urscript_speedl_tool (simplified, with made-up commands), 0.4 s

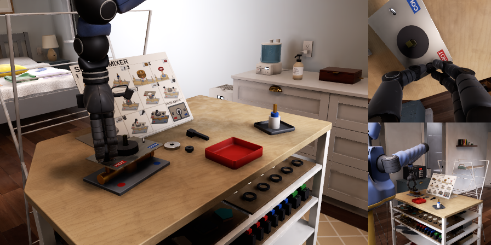R -211 328 731, 0 100 -2, 33 -2 -94, 12, tips 0 -19 176, 15 16 177, -15 15 177. Camera 420, -1 33 94, 100 4 0

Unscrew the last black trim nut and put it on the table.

speedl(in_tool([-0.003, 0.002, 0.001, 0.00, 0.05, -2.00]), a=5)
rq_move(255)
set_thumb([0.000, 0.000, 0.000])
set_index([0.000, 0.000, 0.000])
set_middle([0.000, 0.000, 0.000])
